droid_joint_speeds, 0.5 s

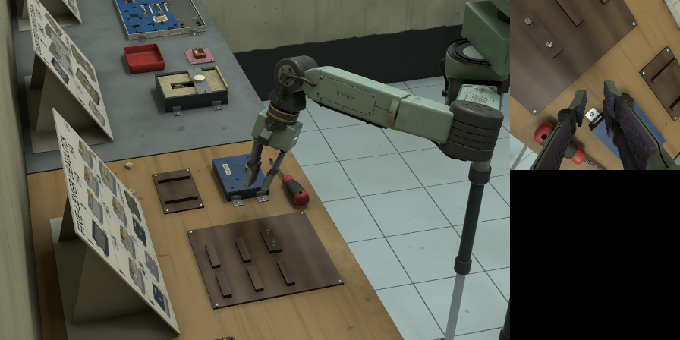R joints -70 106 80 118 87 80 -106, 712 72 78, 32 5 -95, 78 -57 24, 22. Torso joints 577. Base. Camera 982 1520 1063, -15 -82 -55, -98 18 -1

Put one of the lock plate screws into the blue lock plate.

[-0.21, -0.04, 0.09, -0.34, -0.11, 0.10, -0.10, 0.82, 0.000, 0.000, 0.000, 0.000]
